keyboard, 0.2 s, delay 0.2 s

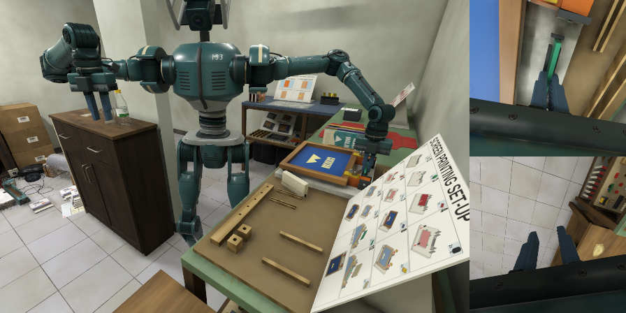R -399 157 639, 0 100 -1, 100 0 -9, 29. L 495 386 724, 0 100 0, 82 0 -57, 5. Base. Camera 450, 0 42 91, 100 1 0

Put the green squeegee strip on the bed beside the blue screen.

L> z11
